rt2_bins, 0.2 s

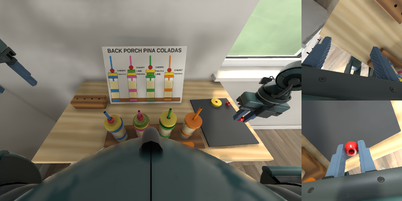R 316 -369 111, 0 -1 -100, -27 -96 1, 23. L 339 412 269, -1 0 -100, 42 -91 0, 71. Base. Head 0 50. Camera 106 0 472, 64 0 -77, 0 -100 0

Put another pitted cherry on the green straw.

0 137 158 148 128 128 128 216 128 128 128 128 128 128 89 128 128 128 128 128
